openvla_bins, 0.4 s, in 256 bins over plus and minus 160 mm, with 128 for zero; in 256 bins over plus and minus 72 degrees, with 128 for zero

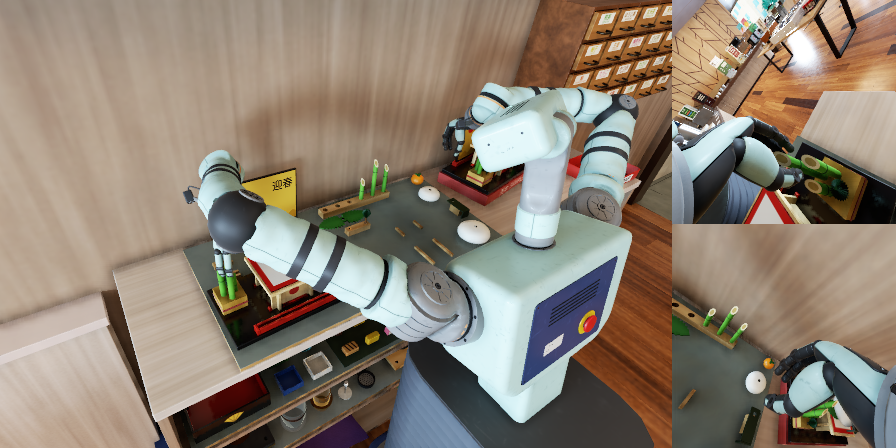R 324 -207 1139, -5 78 62, -29 -60 74, 26, tips 13 20 104, 20 58 105, 5 59 105. L -235 91 879, -3 80 60, -20 -59 78, 22, tips 13 -22 105, 20 -56 105, 5 -57 106. Base. Camera 1584, 5 -78 -62

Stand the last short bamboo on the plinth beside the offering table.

128 128 128 128 128 128 82 128 128 128 128 128 128 128 128 128 130 107 112 128 129 128 69 128 128 128 128 128 128 128 128 128 128 128 128
